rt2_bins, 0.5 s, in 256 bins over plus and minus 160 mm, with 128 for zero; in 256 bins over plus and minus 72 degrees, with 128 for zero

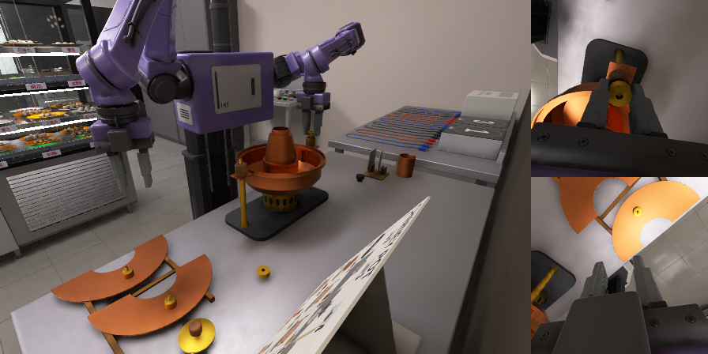R 378 -439 224, 0 0 -100, -44 -90 0, 36. L 363 115 219, 1 0 -100, 98 19 1, 28. Base. Camera 928 -561 455, -70 59 -41, 65 76 -2

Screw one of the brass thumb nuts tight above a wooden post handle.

0 128 128 128 128 128 128 158 128 127 128 128 128 49 208 128 128 128
